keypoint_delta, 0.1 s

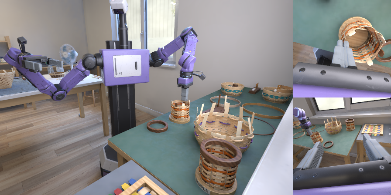R -417 81 694, 93 13 -34, -35 0 -94, 94. L 214 288 855, 0 100 0, -61 0 -79, 2. Base. Camera 400, 0 31 95, 100 0 0

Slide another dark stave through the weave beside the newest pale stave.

R500500500 L501500500490500488510500513 B500500500
